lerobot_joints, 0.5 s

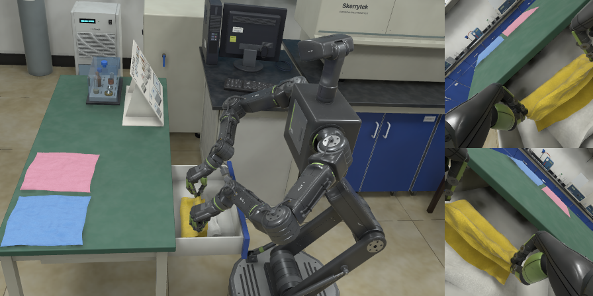R joints 52 34 -86 111 17 -74 78, 442 -77 736, 1 0 -100, 99 10 1, 0, tips 16 33 124, 23 45 124, 7 46 125, -10 43 56, -22 42 51. L joints 64 45 -100 115 20 -64 84, 446 136 750, 3 -1 -100, -99 12 -3, 0, tips 14 -42 124, 26 -46 124, 7 -47 126, -10 -43 56, -22 -42 51. Torso joints 382. Base. Camera 626 1366 1918, -16 -82 -55, -99 13 9
{"right_j1.pos": 51.6, "right_j2.pos": 34.4, "right_j3.pos": -86.2, "right_j4.pos": 110.6, "right_j5.pos": 17.1, "right_j6.pos": -74.0, "right_j7.pos": 78.3, "right_grip.pos": 0, "right_thumb_x.pos": 15.9, "right_thumb_y.pos": 32.8, "right_thumb_z.pos": 123.9, "right_index_x.pos": 23.0, "right_index_y.pos": 44.9, "right_index_z.pos": 123.9, "right_middle_x.pos": 7.5, "right_middle_y.pos": 46.2, "right_middle_z.pos": 124.8, "right_ring_x.pos": -9.9, "right_ring_y.pos": 43.1, "right_ring_z.pos": 55.7, "right_little_x.pos": -21.7, "right_little_y.pos": 41.6, "right_little_z.pos": 51.0, "left_j1.pos": 64.4, "left_j2.pos": 45.4, "left_j3.pos": -99.9, "left_j4.pos": 115.5, "left_j5.pos": 19.8, "left_j6.pos": -63.9, "left_j7.pos": 84.4, "left_grip.pos": 0, "left_thumb_x.pos": 13.7, "left_thumb_y.pos": -41.5, "left_thumb_z.pos": 124.1, "left_index_x.pos": 25.8, "left_index_y.pos": -46.3, "left_index_z.pos": 124.4, "left_middle_x.pos": 6.6, "left_middle_y.pos": -47.0, "left_middle_z.pos": 125.5, "left_ring_x.pos": -10.0, "left_ring_y.pos": -43.2, "left_ring_z.pos": 55.9, "left_little_x.pos": -21.9, "left_little_y.pos": -41.7, "left_little_z.pos": 50.7, "t1.pos": 382.5, "forward.pos": 0.0, "left.pos": 0.0, "turn_left.pos": 0.0}

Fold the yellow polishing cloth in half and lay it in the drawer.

{"right_j1.pos": 51.3, "right_j2.pos": 34.6, "right_j3.pos": -86.0, "right_j4.pos": 110.8, "right_j5.pos": 17.2, "right_j6.pos": -73.7, "right_j7.pos": 78.4, "right_grip.pos": 0, "right_thumb_x.pos": 17.6, "right_thumb_y.pos": 54.3, "right_thumb_z.pos": 115.7, "right_index_x.pos": 19.6, "right_index_y.pos": 37.0, "right_index_z.pos": 119.9, "right_middle_x.pos": 4.4, "right_middle_y.pos": 36.8, "right_middle_z.pos": 119.2, "right_ring_x.pos": -10.0, "right_ring_y.pos": 43.4, "right_ring_z.pos": 55.5, "right_little_x.pos": -21.2, "right_little_y.pos": 41.1, "right_little_z.pos": 51.4, "left_j1.pos": 64.0, "left_j2.pos": 45.7, "left_j3.pos": -100.0, "left_j4.pos": 115.8, "left_j5.pos": 19.2, "left_j6.pos": -63.9, "left_j7.pos": 84.6, "left_grip.pos": 0, "left_thumb_x.pos": 18.5, "left_thumb_y.pos": -70.0, "left_thumb_z.pos": 110.0, "left_index_x.pos": 18.3, "left_index_y.pos": -33.4, "left_index_z.pos": 117.9, "left_middle_x.pos": 3.9, "left_middle_y.pos": -33.0, "left_middle_z.pos": 116.8, "left_ring_x.pos": -9.9, "left_ring_y.pos": -42.7, "left_ring_z.pos": 55.9, "left_little_x.pos": -21.6, "left_little_y.pos": -41.6, "left_little_z.pos": 50.7, "t1.pos": 382.5, "forward.pos": 0.1, "left.pos": 0.0, "turn_left.pos": 0.0}
